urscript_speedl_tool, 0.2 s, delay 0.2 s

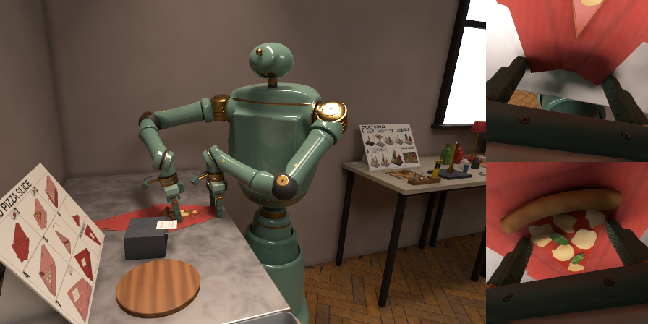R -229 491 1013, 20 98 7, -33 0 95, 93. L -89 493 1063, 3 100 2, -33 0 94, 97. Base. Camera 506, 1 27 96, 100 -3 0

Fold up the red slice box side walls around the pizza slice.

speedl(in_tool([0.000, 0.000, 0.000, 0.00, 0.00, 0.00]), a=5) # right
rq_move(39) # right
speedl(in_tool([0.000, -0.001, -0.007, 0.00, 0.00, 0.00]), a=5) # left
rq_move(46) # left
set_base([0.000, 0.000, 0.00])
